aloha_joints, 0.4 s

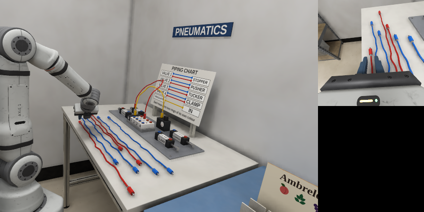R joints 5 -5 133 65 46 73, 470 107 877, 43 61 -67, 82 -57 0, 20. Torso joints 253. Base. Camera -343 -658 1240, 90 37 -24, 40 -91 11
[0.094, -0.089, 2.324, 1.140, 0.797, 1.278, 0.19, 0.253, 0.000, 0.000, 0.000]

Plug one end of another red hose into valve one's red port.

[0.064, -0.066, 2.313, 1.155, 0.778, 1.273, 0.19, 0.253, 0.000, 0.000, 0.000]
